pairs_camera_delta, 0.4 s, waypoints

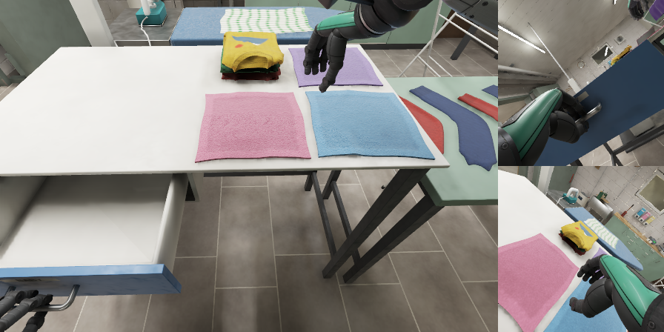R 135 -177 469, -10 60 79, -26 -79 56, 43, tips 15 18 124, 21 76 125, 4 75 126, -13 76 122, -28 78 110. L -348 233 397, -1 -18 98, -1 98 18, 1, tips 17 -38 123, 23 -54 124, 5 -54 123, -13 -54 122, -27 -57 109. Base. Head 0 42. Camera 1284, 0 -65 -76

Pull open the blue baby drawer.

R: position x=+0 y=+0 z=+0 grip=+1 thumb thumb_x=+0 thumb_y=+0 thumb_z=+0 index index_x=+0 index_y=+0 index_z=+0 middle middle_x=+0 middle_y=+0 middle_z=+0 little little_x=+0 little_y=+0 little_z=+0 | L: position x=+0 y=+2 z=-1 rotation rx=-0.3 ry=+0.0 rz=+0.0 grip=+16 thumb thumb_x=-1 thumb_y=+7 thumb_z=+1 index index_x=-1 index_y=-8 index_z=+1 middle middle_x=+0 middle_y=-8 middle_z=+2 ring ring_x=+0 ring_y=-10 ring_z=+0 little little_x=+0 little_y=-10 little_z=+0 | base forward=+0 left=+0 turn_left=+0.0
